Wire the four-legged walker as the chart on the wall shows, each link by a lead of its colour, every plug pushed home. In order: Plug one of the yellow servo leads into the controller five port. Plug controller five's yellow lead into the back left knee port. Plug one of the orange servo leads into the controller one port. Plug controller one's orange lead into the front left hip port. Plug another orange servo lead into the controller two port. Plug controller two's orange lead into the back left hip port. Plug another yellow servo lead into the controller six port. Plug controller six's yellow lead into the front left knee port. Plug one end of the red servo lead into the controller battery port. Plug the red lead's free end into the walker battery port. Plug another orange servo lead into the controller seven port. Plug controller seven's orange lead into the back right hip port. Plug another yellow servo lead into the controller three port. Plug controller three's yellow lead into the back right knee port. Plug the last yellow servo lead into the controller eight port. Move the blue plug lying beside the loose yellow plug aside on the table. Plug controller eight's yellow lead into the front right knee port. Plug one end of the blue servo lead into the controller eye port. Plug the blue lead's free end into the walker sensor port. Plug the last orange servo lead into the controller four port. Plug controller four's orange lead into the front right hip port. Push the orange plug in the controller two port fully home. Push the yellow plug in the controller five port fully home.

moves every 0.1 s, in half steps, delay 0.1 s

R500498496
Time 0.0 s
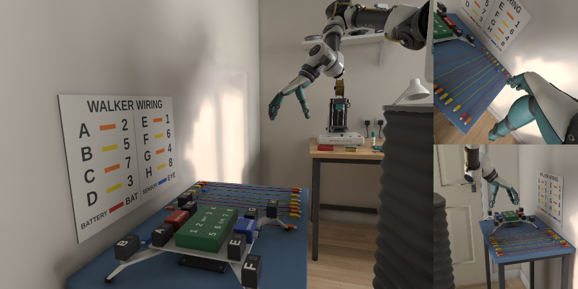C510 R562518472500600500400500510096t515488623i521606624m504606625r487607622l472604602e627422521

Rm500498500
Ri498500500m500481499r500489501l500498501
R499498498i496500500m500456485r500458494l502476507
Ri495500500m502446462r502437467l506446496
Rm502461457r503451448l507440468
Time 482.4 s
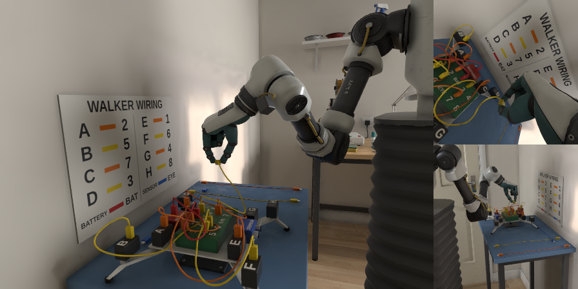C510 R495532398492596527401490508002t515535624i516559626m507545564r490543557l478541552e572533424

R459416443467502510500
R457416443469504510500
R455420443469506508500
R451420443469508508500
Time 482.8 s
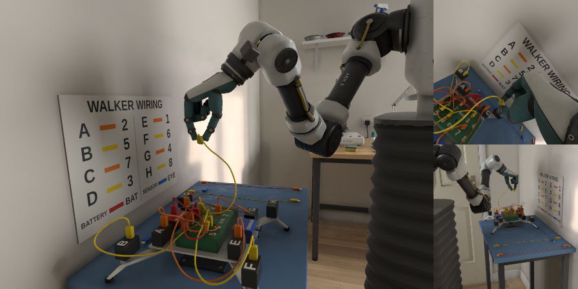C510 R486516385487599505402486513002t515535624i516559626m507545564r490543557l478541552e562524415

R447422444471508508500
R438430451473508507500i501491497l501500500
R425442463472510505500t501509498i502490497r500500499
R423476493474510505500t501511497i502488496m500500499
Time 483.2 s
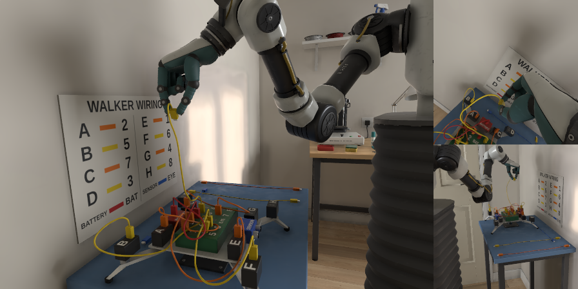C510 R475503375483598489403485520002t515535624i516558626m507545564r490543557l478541552e556515408

R436520534476510505500t501513496i502487495l500501499
R460558565476512503500t501514495i502486495
R485574578476512503500t502516494i503485494
R506578580478510501500t501513495i502487495
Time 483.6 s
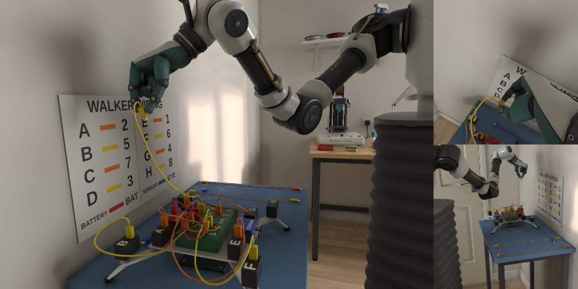C510 R462506378480594474405488530001t515535624i516558626m507545563r490543556l478542551e550512417

R517578576480508500500t501508497i501492497r500500499
R523576574482508500500t501506498i501493498
R526574569482508500500r499500500
R528572567484506500500m500500501l501499501
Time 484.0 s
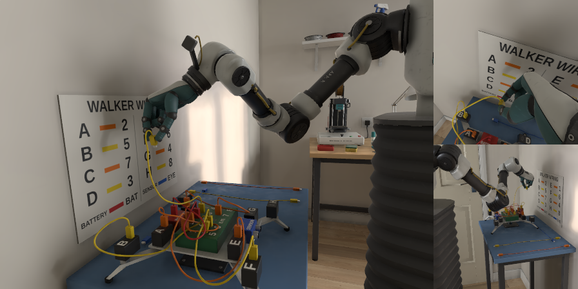C510 R463522393477589462408492538002t515535624i516558625m507545563r490543556l478542551e554521446

R530570563484506500500r500500501
R529572559486504500500
R531574557488504501500
R528576551492502501500
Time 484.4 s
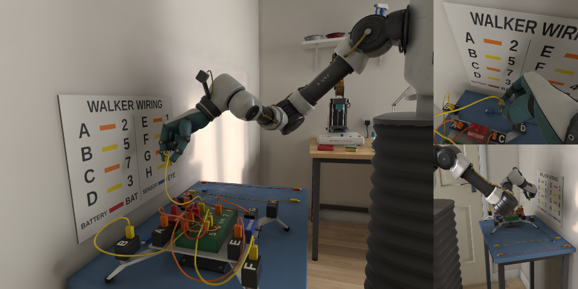C510 R469539408475584452409497542002t515535624i516559626m507545564r490543557l479541552e562515479

R523572540
R515558526498500500500
R508540513
R502520502
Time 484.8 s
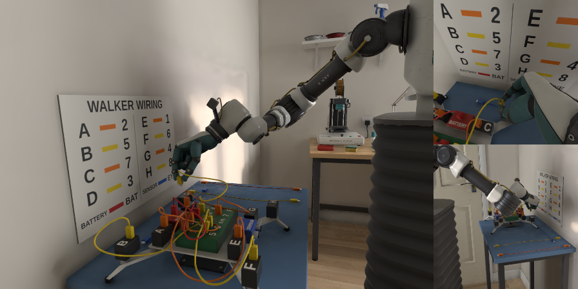C510 R473552415474583450410498543002t515535624i516559626m507545564r490543557l479541552e566513485

R502508500
hold
hold
hold
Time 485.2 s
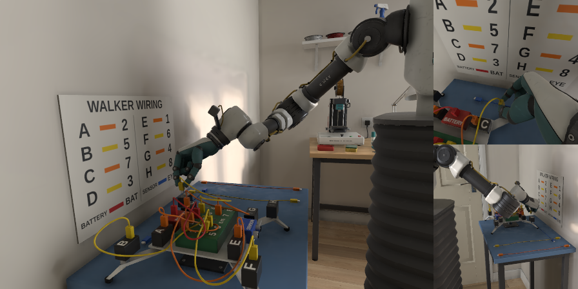C510 R473555415474583450410498543002t515535624i516559626m507545564r490543557l479541552e567515485

R500506500502500500500
R500516502502500502500
R502520502502500502500
R502514502
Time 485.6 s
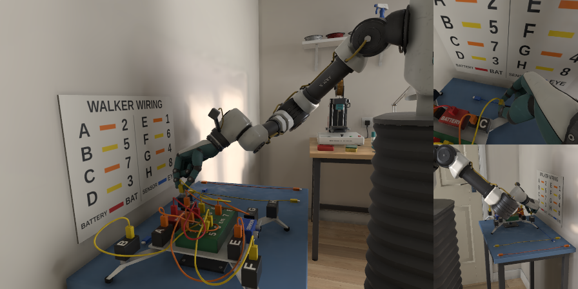C510 R473557416474583451410497543002t515535624i516559626m507545564r490543557l479541552e568516484

R502506502
R502502504t501508498i501492497
R503500506t501509498i501490497
R503500506t501511497i501489496m500500499r500500499l500501500
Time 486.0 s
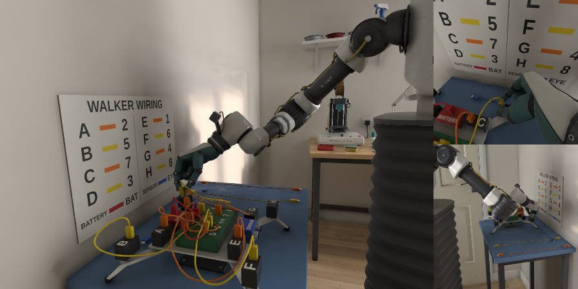C510 R474558417473583451410496543002t516535624i516558625m507545564r490543557l479541552e569518484

Rt501513496i502488496l500501499
Rt501514495i502486495
Rt501515495i503485495
hold
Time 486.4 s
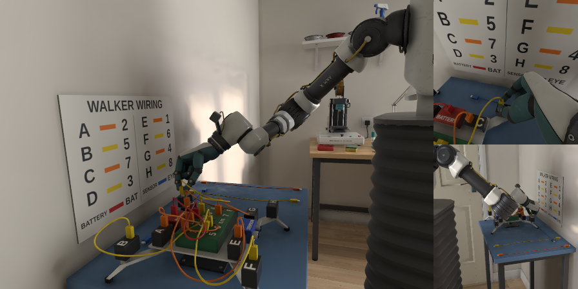C510 R474559417473583451410496543001t516536624i516558626m507545563r490543556l478542551e569517485

Ri503484494
hold
Rt502523491i503477490
Rt503530486i505470485
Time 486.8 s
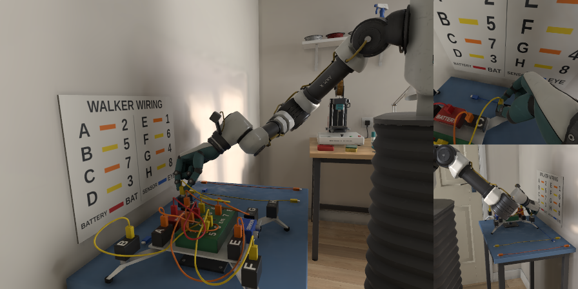C510 R474559417473583451410496543001t516535624i517558626m507545563r490543556l478542551e569517485

R504500500500498502500
R504502500502494504500t503530486i506470485
R504504500502492504500i506470484
R504504500
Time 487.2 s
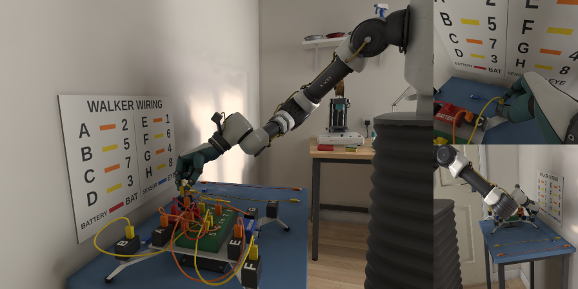C510 R474559417473583451409494540000t516537624i516558626m507545563r490543556l478542551e569516486

R504506500500496500500
R502506500
R502508500
hold
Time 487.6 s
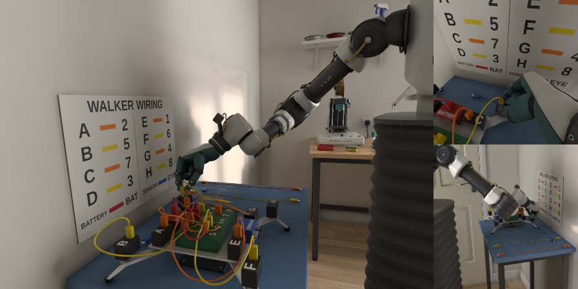C510 R474559417474582450408494538000t516536624i516558625m507545563r490543556l478542551e570515487

R502508498
R502508498502500498500
hold
hold
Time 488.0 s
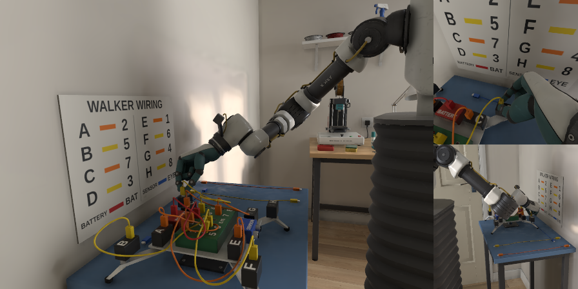C510 R474559417474583450408494538000t516536624i516558625m507545563r490543556l478542551e570516486

R502508500500498498500
R502510500500496498500
R502514502
R502516500502498498500
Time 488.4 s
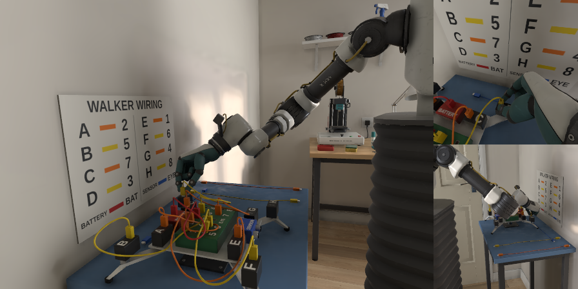C510 R474559417475582449407494536000t516536624i516558625m507545563r490543556l478542551e569515487

hold
hold
hold
hold
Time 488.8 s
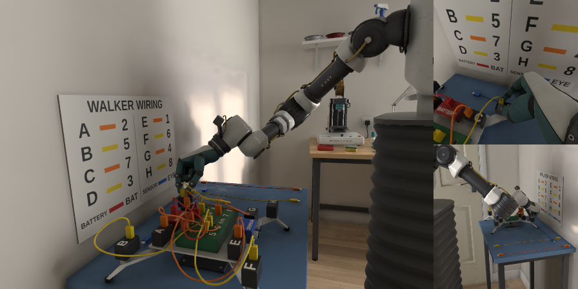C510 R474561417475583449407494536000t517537624i516558625m507545563r490543556l478542551e570516486

R502508500
R502510500t501529486i506469484
hold
R502512500502498500500
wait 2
R500502500t500522491i504476489
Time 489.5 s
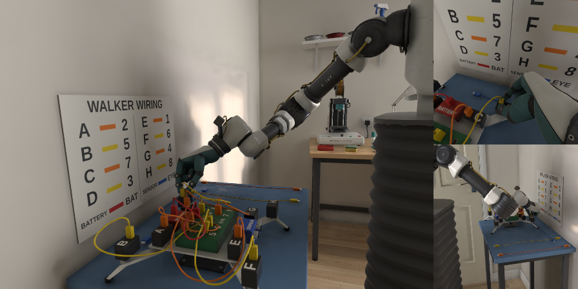C510 R474561417475582449406493534000t517537623i516558625m507545563r490543556l478542551e570516487

R500494500t500508497i501491497
R500492500t500499500i499501500
Rt500498500i499503500
R502484500t500496500i499505500
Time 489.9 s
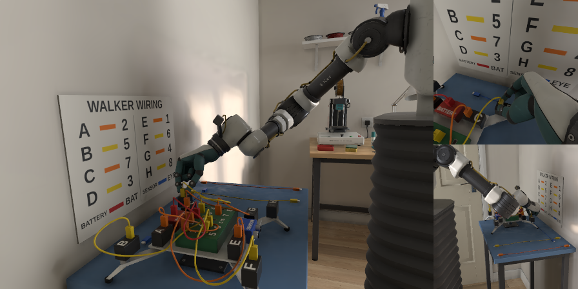C510 R474560417476583450406494535002t517535624i516559626m507545563r490543556l478542551e569514487

R502470500
R502452502
R502444502m500499505r500499504l500499501
R506452497510492503500t499499500m500499504l501498505
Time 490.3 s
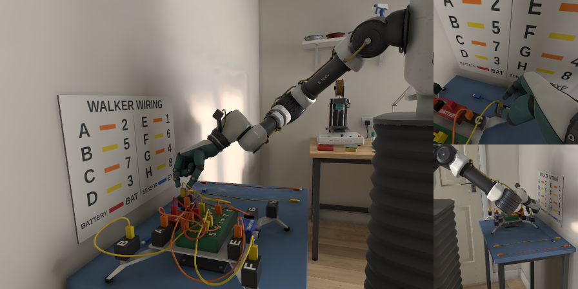C510 R474554418476583450406494535008t516531624i515563626m507545563r490543556l478542551e564504493

R507470493521482508500m500498505r500497504l500498504
R509482491526476511500m500500506r500499505l501498504
R509482491528476513500r500499505l500499504
R509484491527476511500m499501504r500501503
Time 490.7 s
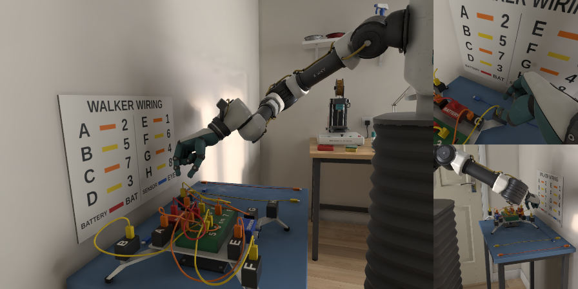C510 R475549418477587457404486524008t516530624i515564626m507542570r490540562l478539555e562499494

R509482493527476511500r500500502
R509484493527476511500m500500502l500500501
R509484491528476513500
R509484491525478511500
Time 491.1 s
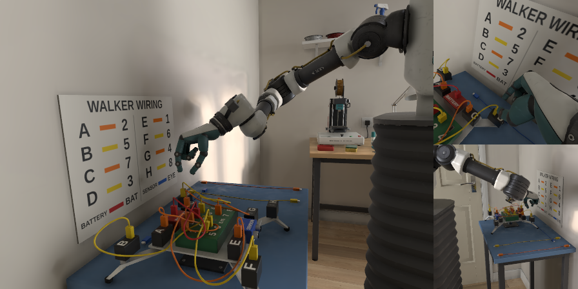C510 R477546417476592470403476504008t516530624i515564626m506543574r490540565l478539559e560494495

R511482491527478511500
R509484491527478511500
R509486491526478511500
R507490493517486508500
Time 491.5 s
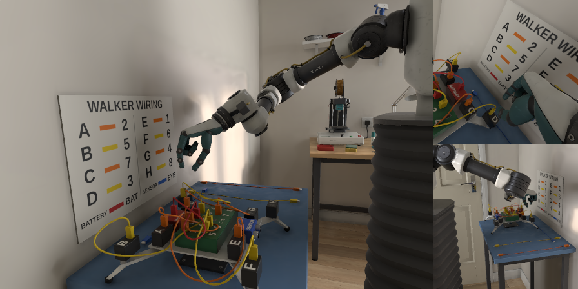C510 R478543416472595484406469484008t516530624i515564626m507543574r490540566l478539559e559493495

R504494498506494503500
hold
R500498498
hold
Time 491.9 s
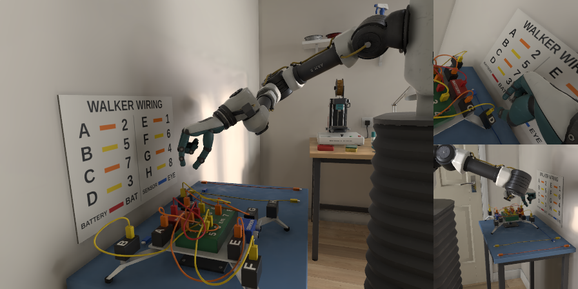C510 R479542416469595489409468475008t516530624i515564626m507543574r490540566l478539559e558490496

hold
hold
B497500500
B488498500
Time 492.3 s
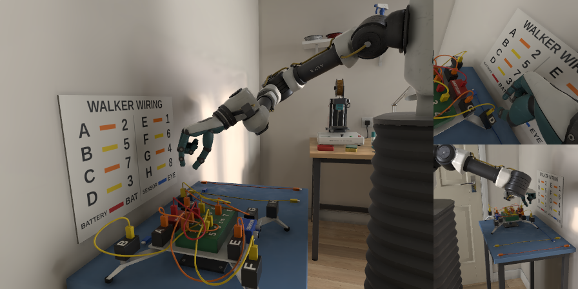C510 R479542416470595489409468476008t516530624i515564626m507543574r490540566l478539559e558491495

B474496500
B460493500
B451492500
B445491500
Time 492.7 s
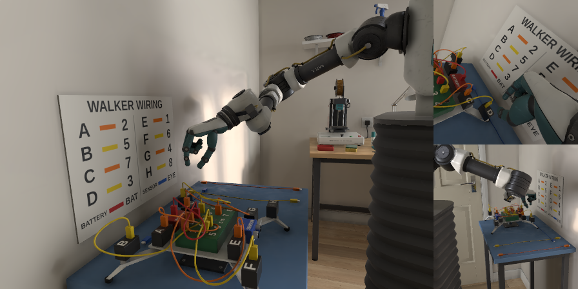C510 R483543422470595489408468475008t516530624i515564626m507543574r490540566l478539559e563491503

B443491500
B445491500
B452493500
B462494499
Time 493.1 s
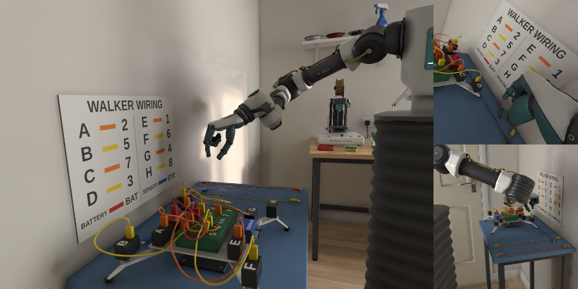C510 R497542444469595489409468476008t516530624i515564626m507543574r490540566l478539559e576491523

B474496499
B487498500
hold
hold
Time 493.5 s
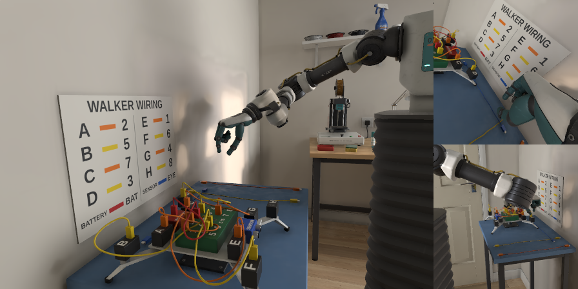C510 R504542455469595488409467476008t516530624i515564626m507543574r490540566l478539559e583492533

hold
hold
hold
hold
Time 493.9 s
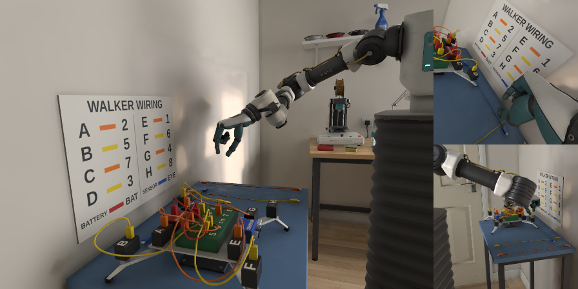C510 R503542453470595489409468476008t516530624i515564626m507543574r490540566l478539559e582491533

R502506498e498506500
R500522496e494512501
R500538496e484506502
R500536496e474486499
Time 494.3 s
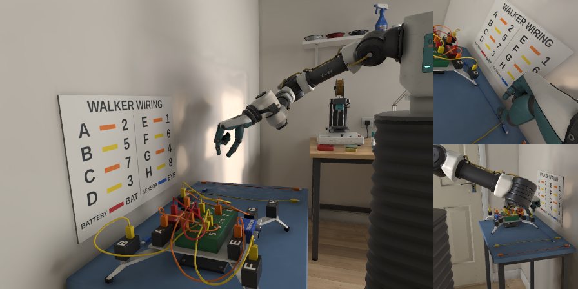C510 R503544453470595489409468476008t516530624i515564626m507543574r490540566l478539559e582493533

R501524494e480490498
Re492498499
hold
hold
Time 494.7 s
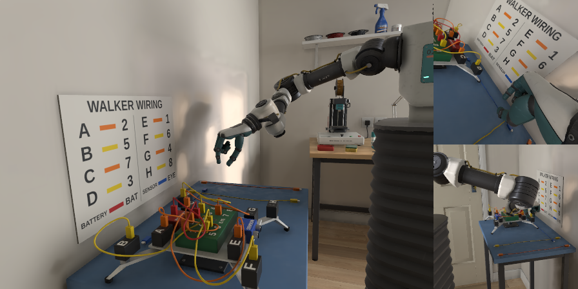C510 R503550453470595489409468476008t516530624i515564626m507543574r490540566l478539559e579492533

hold
hold
R489504507502498502500e506512501
R476508515506494503500e512528499
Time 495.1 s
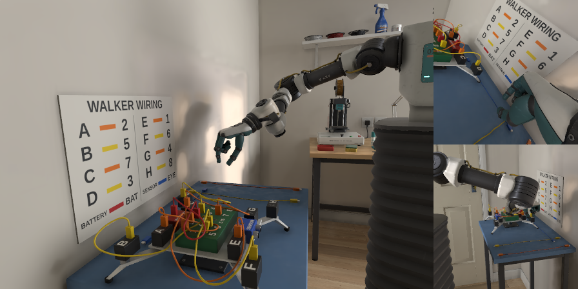C510 R503550453470595489409468476008t516530624i515564626m507543574r490540566l478539559e579492533

R466512520515486506500
R468512520521480510500
R472510519524476511500
R476508517526474511500
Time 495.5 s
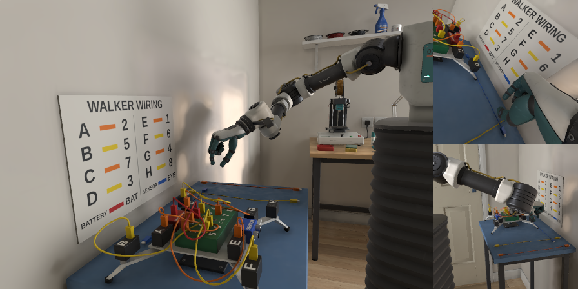C510 R497552457467594495412467465008t516530624i515564626m507543574r490540566l478539559e581498532

R478508515526474511500
R480510515526474511500
R480508515526476511500
R482508514526476511500
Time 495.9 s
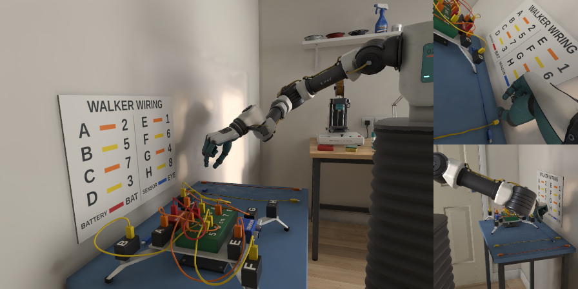C510 R491555461459591506425469442008t516530624i515564626m507543574r490540566l478539559e582501531

R483508512526478511500
R484510514526478511500
R484510514526478513500
R484512518528480513500
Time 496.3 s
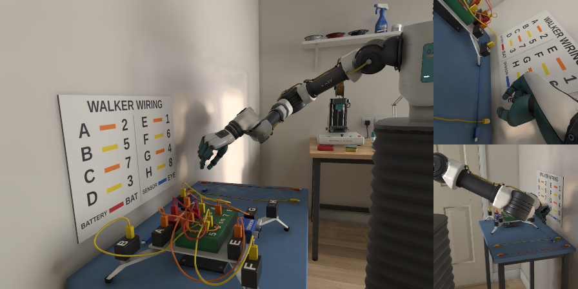C510 R487557464452587513435475428008t516530624i515564626m507543574r490540566l478539559e583505530

R486514518528480513500
R486516518528480513500
R486520518528480515500
R486524520528480515500
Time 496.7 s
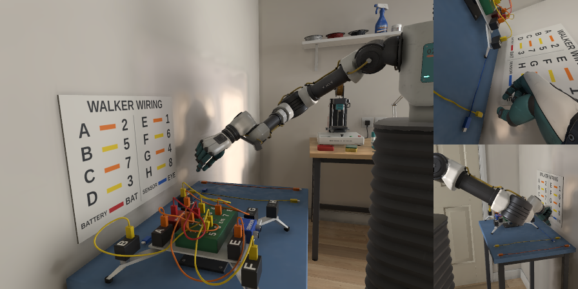C510 R484560468442579521449485416008t516530624i515564626m507543574r490540566l478539559e584509528

R488530520528480515500
R490534517526482513500
R493534511517488510500
R498526504507494505500
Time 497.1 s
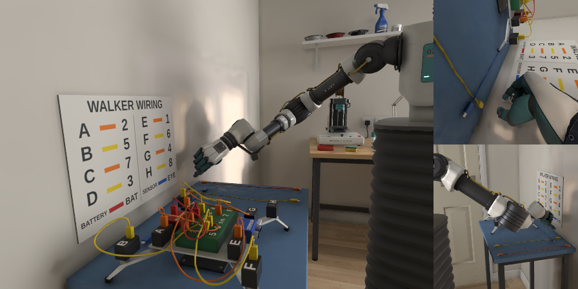C510 R480566472432568527462498408008t516530624i515564626m507543574r490540566l478539559e587516525

R502514502502498502500
hold
hold
hold
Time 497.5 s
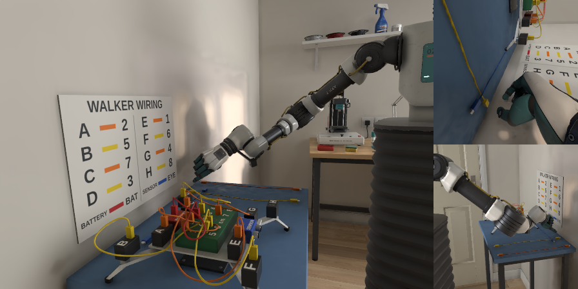C510 R480570473429565527464500407008t516530624i515564626m507543574r490540566l478539559e588520522

R492522503500498498500
R483544508498498496500
R483550506498498496500
R490538503
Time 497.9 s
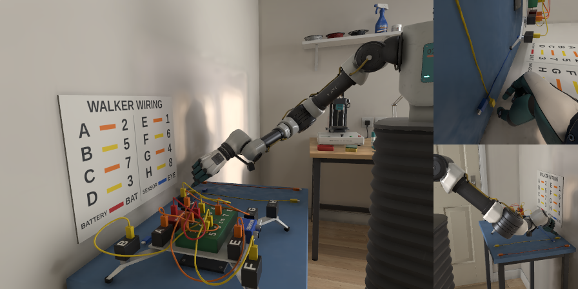C510 R477577474430567526465500406008t516530624i515564626m507543574r490540566l478539559e588524517

R496526500
R498516500
R500506500
hold
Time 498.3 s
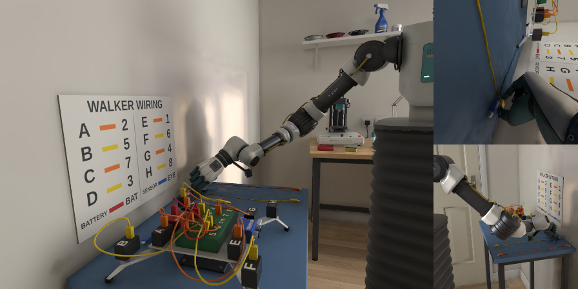C510 R476582475430567525466500406008t515530624i515564626m507543574r490540566l478539559e588527514

Rt500499501
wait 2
Rt501505500i501494500
hold
Rt501506500i501493500
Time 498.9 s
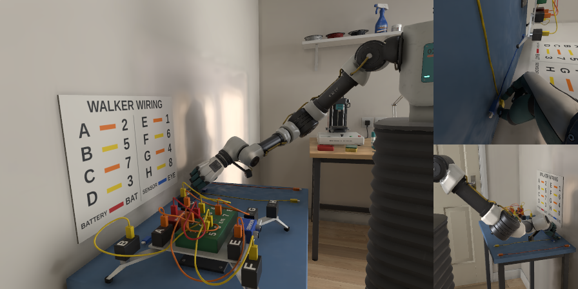C510 R476582475430567525466500406006t515532625i515563626m507543574r490540566l478539559e588527513

Rt500505500i501492499
Rt500505500i501491499
Rt501504498i502492497
Rt501510496i502486495m500500497r500500498l501501498
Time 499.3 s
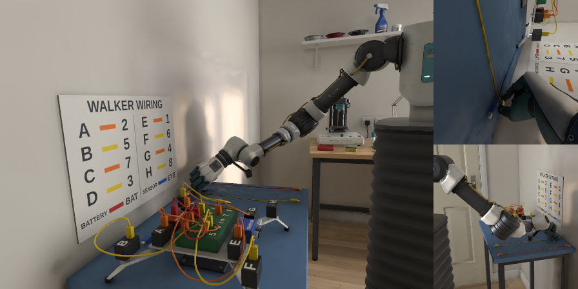C510 R476581474430567525466499406001t515535625i515560627m507543574r490540566l478539559e588527513

Rt502516494i503481493r500500497
Ri503482493m500500497l501501497
Ri503482493m500500497r500500497
Rm500500497r500500497l500500498
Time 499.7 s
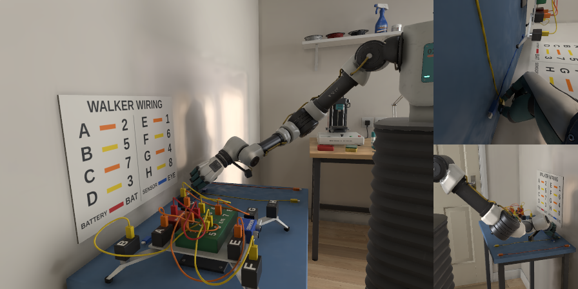C510 R476581474430567525466499406000t515536624i516558626m507544571r490540562l479540556e588527513

Rm500500497r500500497l500500498
Rt502516494m500500497r500500497l500500498
R504498502
R504486502m500500497r500501497l500501498
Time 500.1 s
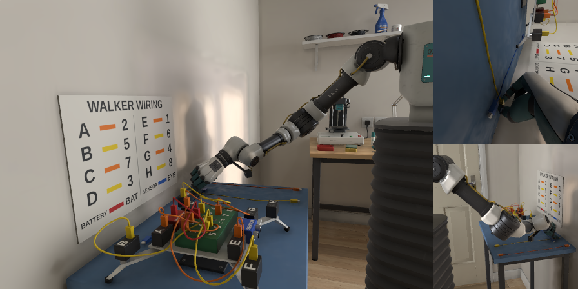C510 R476581474430567525466499406000t515536624i516558626m507544567r491540559l479540554e588527513

R502468500498502498500
R499440494494506497500t502513496i503485495m500500497l500501498
R497420488487512495500t501508498i502489497m500501498r499501499
R494408481483516496500t500507498i501491497r499502499
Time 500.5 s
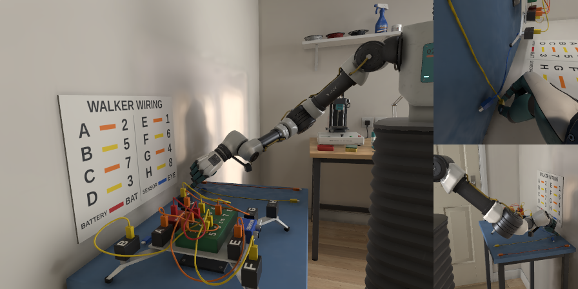C510 R475574474432569525463497407000t515536624i516558626m507544564r491541557l478541551e587524517

R493404477481518496500r499502500
R488396471477522497500t501508498m500500501r500501501l500500501
R488392467475524495500
R488392463473526495500
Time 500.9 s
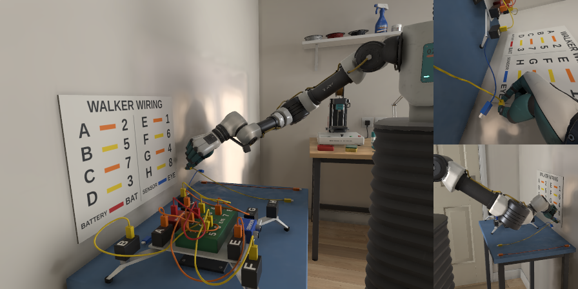C510 R473553468438575523448484416002t515534625i516558626m507545564r490543557l478541552e581513522

R489394459473528495500
R489398457473530495500
R491404455473530495500
R494414450475528495500
